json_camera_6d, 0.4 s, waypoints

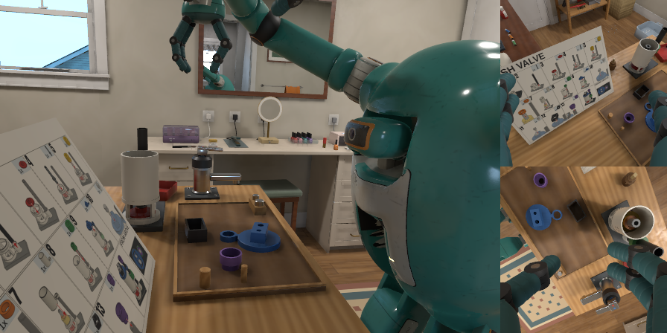R -105 -211 726, -9 99 10, -97 -11 22, 46, tips 0 -32 145, 12 31 146, -12 31 147. L 8 -174 333, -79 43 43, 40 -15 90, 126, tips 0 75 145, 12 -74 147, -12 -74 147. Base. Camera 333, 5 -97 -23
{"right": {"position": [-0.105, -0.211, 0.726], "rotation": [-0.232, 0.078, -0.970, -0.969, -0.110, 0.223], "gripper": 0.046, "thumb": [0.000, -0.032, 0.145], "index": [0.012, 0.031, 0.146], "middle": [-0.012, 0.031, 0.147]}, "left": {"position": [0.008, -0.174, 0.333], "rotation": [-0.455, -0.889, 0.056, 0.404, -0.150, 0.902], "gripper": 0.126, "thumb": [0.000, 0.075, 0.145], "index": [0.012, -0.074, 0.147], "middle": [-0.012, -0.074, 0.147]}, "base": [0.000, 0.000, 0.000]}

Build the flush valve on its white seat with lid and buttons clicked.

{"right": {"position": [-0.027, -0.169, 0.695], "rotation": [-0.187, 0.012, -0.982, -0.979, -0.087, 0.185], "gripper": 0.046, "thumb": [0.000, -0.031, 0.145], "index": [0.012, 0.032, 0.146], "middle": [-0.012, 0.031, 0.147]}, "left": {"position": [0.009, -0.174, 0.333], "rotation": [-0.454, -0.889, 0.054, 0.403, -0.151, 0.903], "gripper": 0.126, "thumb": [0.000, 0.075, 0.145], "index": [0.012, -0.074, 0.147], "middle": [-0.012, -0.074, 0.147]}, "base": [0.000, 0.000, 0.000]}
